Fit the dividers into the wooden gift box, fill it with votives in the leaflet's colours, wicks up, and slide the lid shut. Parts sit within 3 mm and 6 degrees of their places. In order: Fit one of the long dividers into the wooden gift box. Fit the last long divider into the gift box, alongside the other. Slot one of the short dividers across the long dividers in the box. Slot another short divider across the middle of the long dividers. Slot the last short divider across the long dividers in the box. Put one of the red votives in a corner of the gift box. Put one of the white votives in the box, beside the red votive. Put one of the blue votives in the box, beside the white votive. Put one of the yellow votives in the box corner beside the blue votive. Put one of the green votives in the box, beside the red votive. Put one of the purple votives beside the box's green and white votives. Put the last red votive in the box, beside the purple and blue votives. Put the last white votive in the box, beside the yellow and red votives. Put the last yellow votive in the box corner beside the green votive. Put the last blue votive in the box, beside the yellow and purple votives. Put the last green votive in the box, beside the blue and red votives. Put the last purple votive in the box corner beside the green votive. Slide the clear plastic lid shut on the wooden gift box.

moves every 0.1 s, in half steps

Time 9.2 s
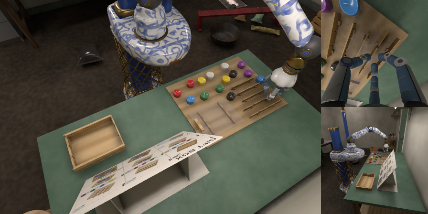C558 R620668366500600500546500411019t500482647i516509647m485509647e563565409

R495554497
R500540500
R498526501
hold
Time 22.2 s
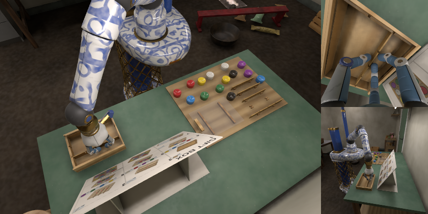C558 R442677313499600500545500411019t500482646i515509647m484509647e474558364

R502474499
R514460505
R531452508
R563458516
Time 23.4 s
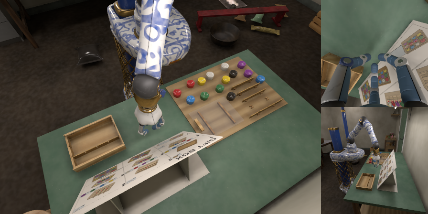C558 R492663326499600499545500411020t500482646i515509647m484509647e502538378

R608496524
R608496524
R609496526
R609496526
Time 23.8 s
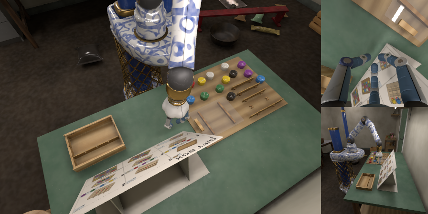C558 R516662332499600500545500411020t500482646i515509647m484509647e514536384

R608498524499500498500
R610498523
R610498523
R608498524
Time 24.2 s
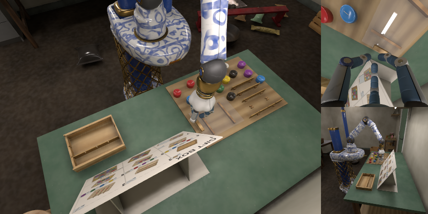C558 R539661338499600500545500411020t500482646i515509647m484509647e525537390

R610500523e557514528
R608500524
R608500522
R610500521
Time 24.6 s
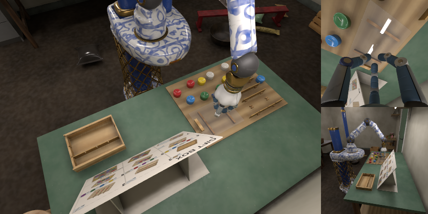C558 R562661343499600500545500411020t500482646i515509647m484509647e537540395

R610500521
R610500521
R610500523
R608500522498500499500
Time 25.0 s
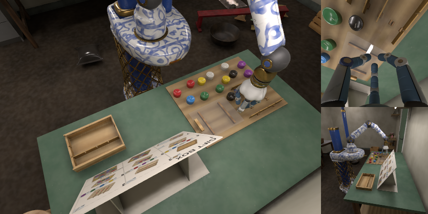C558 R586662349499600500545501411020t500482646i515509647m484509647e547547400

R610502521
R610504521
R608504522
R601504520
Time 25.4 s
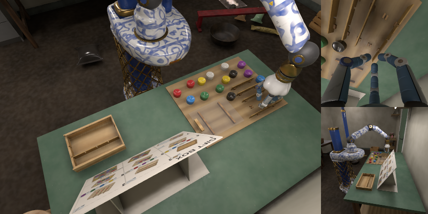C558 R609662354499600500545500411020t500482646i515509647m484509647e557558403

R590506519
R575508515
R557510511
R535510505
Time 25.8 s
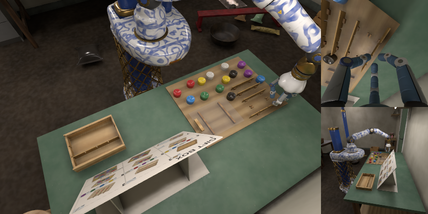C558 R624664357499600500545500411020t500482646i515509647m484509647e563571403

R515508502
R504504501
hold
hold
hold
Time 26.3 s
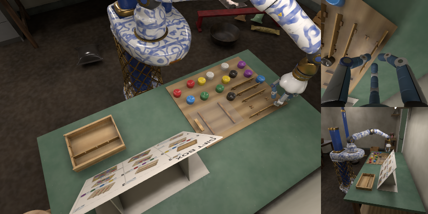C558 R625665357500600500545500411020t500482646i515509647m484509647e564573403

R497516497
R496536495
R496546495
R499544498
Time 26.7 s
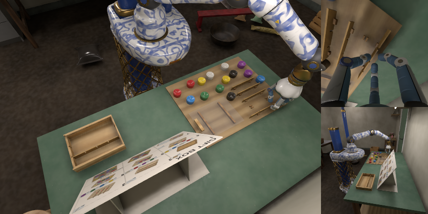C558 R624672356500600500545500411020t500482646i515509647m484509647e564577402

R500530500
R500520500
hold
hold
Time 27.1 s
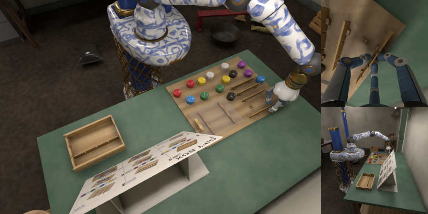C558 R624676356500600500545500411020t500482646i515509647m484509647e565580401

hold
Rt500503500i497498500m503498500
Rt500505500i496497500m505497500
Ri496497500
Rt500505500i495497500m505497500
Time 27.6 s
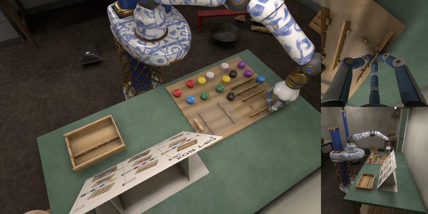C558 R624676356500600500545500411011t500487646i512507647m488507647e565580401

Rt500505500i495497500m505497500
Rt500505500i495497500m505497500
Rt500499500i495497499m506497499
Rt500502499m504497499
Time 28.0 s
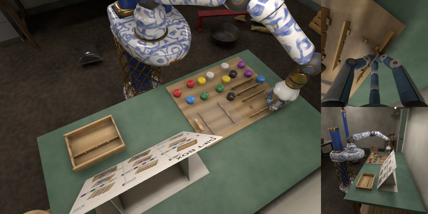C558 R624676356500600500545500411004t500488647i508505647m493505648e565580401

Rt500511494i487492491m513492491
Rt500522487i477487482m523486481
Rt500528482i470482473m530482472
R500488500i471483473
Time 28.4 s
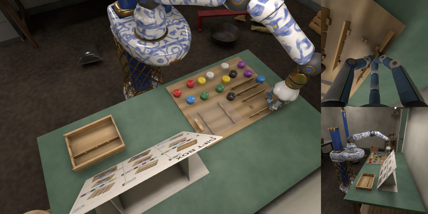C558 R624676356500600500545500411000t500491646i505504646m495504646e565580401

R498472501t500525483
R487458497i472483474e495462512
R470452496
R439458490
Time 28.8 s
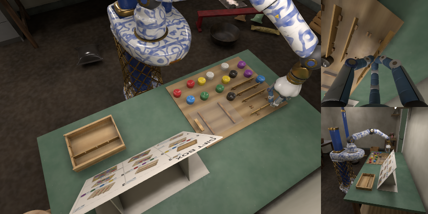C558 R620667356500600500545499411000t500491646i505504645m495504646e563572403

R411470485
R396480483
R394484484
R393488482
